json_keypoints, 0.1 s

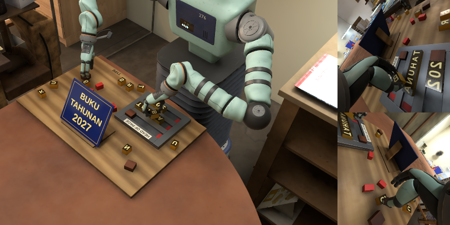R 429 -269 838, 0 0 -100, 87 50 0, 42, tips 13 12 105, 17 67 106, 4 67 105. L 402 63 824, -7 4 -100, -83 55 8, 25, tips 13 -21 104, 18 -59 105, 4 -59 105. Base. Camera 1137 648 1771, -58 -41 -71, -64 76 9
{"right": {"points": [429.2, -268.8, 958.5, 402.1, -284.7, 838.5, 456.1, -253.5, 838.4], "thumb": [13.1, 12.0, 104.6], "index": [17.5, 66.8, 105.5], "middle": [3.8, 67.0, 105.3]}, "left": {"points": [411.3, 58.4, 943.8, 383.7, 75.7, 826.1, 421.2, 50.6, 822.3], "thumb": [12.9, -20.8, 104.4], "index": [18.1, -58.6, 105.0], "middle": [3.6, -58.9, 105.3]}, "base": [0.0, 0.0, 0.000]}

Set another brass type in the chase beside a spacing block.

{"right": {"points": [429.2, -269.4, 958.3, 402.0, -285.1, 838.4, 456.2, -253.9, 838.3], "thumb": [13.2, 11.7, 104.6], "index": [17.5, 66.9, 105.5], "middle": [3.8, 66.6, 105.3]}, "left": {"points": [434.1, 25.6, 944.3, 408.6, 32.4, 826.2, 438.2, 24.8, 823.4], "thumb": [13.7, -33.3, 100.7], "index": [17.5, -51.0, 103.1], "middle": [3.6, -54.8, 103.8]}}
